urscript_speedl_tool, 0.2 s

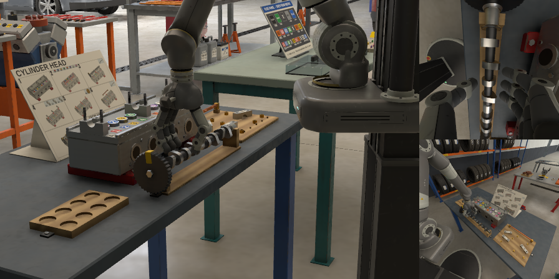R -76 518 1690, 0 100 0, -89 0 46, 49, tips 0 -37 176, 30 35 178, 0 36 178, -30 36 178. Base. Camera 614, 0 29 96, 100 1 0

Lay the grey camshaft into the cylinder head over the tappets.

speedl(in_tool([0.002, 0.001, 0.064, 0.00, 0.00, 0.00]), a=5)
rq_move(172)
set_thumb([0.000, 0.000, 0.000])
set_index([0.000, 0.000, 0.000])
set_middle([0.000, 0.000, 0.000])
set_ring([0.000, 0.000, 0.000])
set_base([0.000, 0.000, 0.00])
